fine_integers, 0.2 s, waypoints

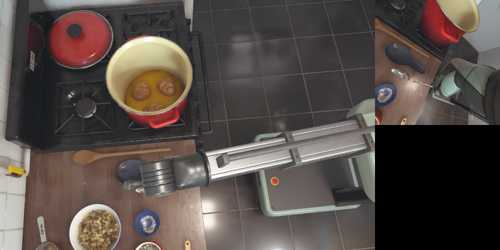R 760 93 204, -10 46 -88, -20 -88 -43, 0, tips 14 40 124, 25 50 126, 6 53 125, -11 43 56. Camera 739 177 1059, -4 -29 -96, -100 10 1
75975,9261,20444,-26584,2363,2033,0,1427,3997,12384,2488,4959,12550,594,5276,12493,-1068,4279,5553

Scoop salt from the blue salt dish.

77727,11748,15460,-31022,-2140,4070,0,1634,5841,11662,2099,4034,12113,536,4444,12059,-1019,4239,5574
